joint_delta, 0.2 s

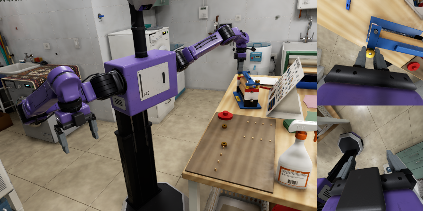R joints 114 118 96 132 -5 -163 90, 258 -460 270, 0 0 -100, 0 -100 0, 94. L joints 127 42 -86 69 79 -88 143, 164 784 191, 0 0 -100, 67 -74 0, 25. Torso joints 803. Base. Camera 908 -674 661, -68 60 -42, 69 72 -9

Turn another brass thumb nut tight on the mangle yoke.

R502500498501498501500500 L515501506500478513134491 T501 B500500500
